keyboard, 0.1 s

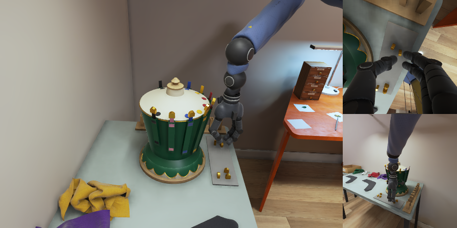R 231 567 746, 0 100 -1, 97 0 23, 12, tips 0 -18 176, 15 17 178, -15 17 178. Base. Camera 619, 1 52 85, 100 -3 0

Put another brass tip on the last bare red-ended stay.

> a1 f7 x1
